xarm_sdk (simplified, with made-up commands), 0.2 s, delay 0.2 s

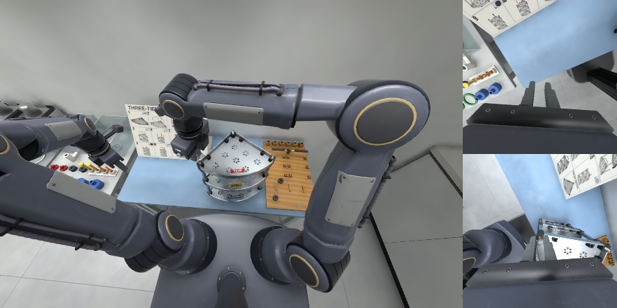R 303 144 367, 3 8 -100, 94 -34 0, 14. L 309 476 231, 0 0 -100, -50 -86 0, 20. Base. Camera 42 8 784, 55 4 -84, 8 -100 0
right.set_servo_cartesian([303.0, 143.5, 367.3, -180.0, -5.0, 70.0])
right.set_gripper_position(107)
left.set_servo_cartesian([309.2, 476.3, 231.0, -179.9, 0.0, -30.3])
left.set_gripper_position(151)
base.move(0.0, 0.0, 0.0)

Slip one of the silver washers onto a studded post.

right.set_servo_cartesian([301.7, 142.1, 351.4, -180.0, -5.0, 70.0])
right.set_gripper_position(0)
left.set_servo_cartesian([309.4, 476.4, 230.9, -179.9, -0.1, -30.4])
base.move(0.0, -0.1, 0.0)
